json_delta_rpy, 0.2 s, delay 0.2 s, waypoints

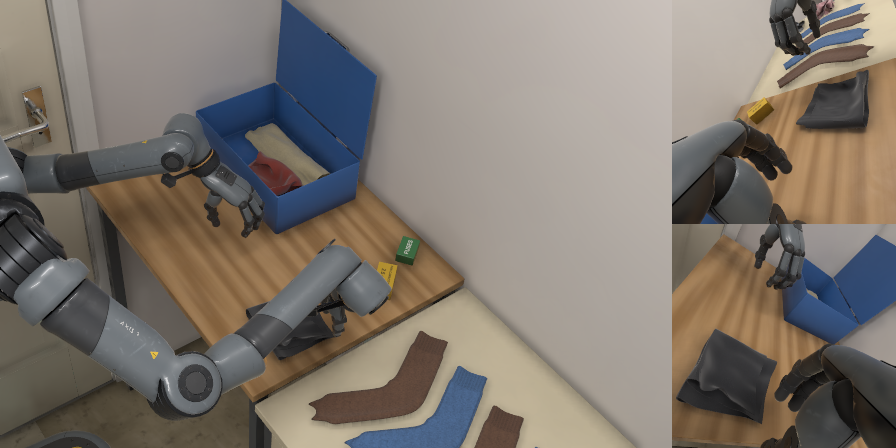R 594 -264 915, 0 -1 -100, 35 94 -1, 39, tips 17 19 124, 26 75 125, 6 75 124, -15 75 121. L 544 53 910, -1 0 -100, -68 73 0, 51, tips 17 -15 124, 27 -80 125, 6 -85 125, -16 -85 121. Base. Camera -67 -1134 2242, 42 57 -70, 84 -54 7

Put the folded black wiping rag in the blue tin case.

{"right": {"position": {"x": 0.1, "y": 0.3, "z": -0.1}, "thumb": {"thumb_x": 0.1, "thumb_y": -0.2, "thumb_z": 0.0}, "index": {"index_x": -0.5, "index_y": -0.1, "index_z": 0.0}, "middle": {"middle_x": 0.0, "middle_y": 0.1, "middle_z": 0.0}, "ring": {"ring_x": 0.4, "ring_y": 0.1, "ring_z": 0.0}}, "left": {"position": {"x": 7.3, "y": -56.5, "z": -9.5}, "rotation": {"roll": -0.5, "pitch": 0.0, "yaw": -13.7}, "grip": 0.48, "thumb": {"thumb_x": 0.0, "thumb_y": -3.4, "thumb_z": -0.4}, "index": {"index_x": -0.1, "index_y": 4.0, "index_z": -0.5}, "middle": {"middle_x": 0.0, "middle_y": 6.0, "middle_z": -0.5}, "ring": {"ring_x": 0.5, "ring_y": 9.3, "ring_z": 0.0}}, "base": {"forward": -0.8, "left": 0.0, "turn_left": 0.0}}
